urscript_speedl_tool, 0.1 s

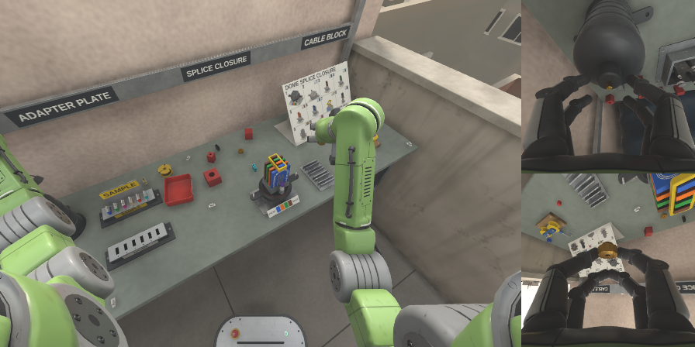R 193 463 516, 0 73 68, -100 0 0, 20, tips 19 -18 146, 18 18 146, -18 5 145, -18 -4 145. L -759 589 345, -40 91 -7, 18 0 -98, 50, tips 18 33 147, 18 -33 146, -18 -33 147, -18 33 147. Base. Head 0 52. Camera 1598, 0 79 61, 100 0 0

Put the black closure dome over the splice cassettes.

speedl(in_tool([0.000, 0.000, 0.000, 0.00, 0.00, 0.00]), a=5) # right
rq_move(245) # right
set_thumb([0.000, 0.000, 0.000]) # right
set_index([0.000, 0.000, 0.000]) # right
set_middle([0.000, 0.000, 0.000]) # right
set_ring([0.000, 0.000, 0.000]) # right
speedl(in_tool([0.011, -0.001, -0.007, 0.00, 0.00, 0.00]), a=5) # left
rq_move(155) # left
set_thumb([0.000, 0.000, 0.000]) # left
set_index([0.000, 0.000, 0.000]) # left
set_middle([0.000, 0.000, 0.000]) # left
set_ring([0.000, 0.000, 0.000]) # left
set_base([0.000, 0.000, 0.00])
set_head([0.00, 0.00])
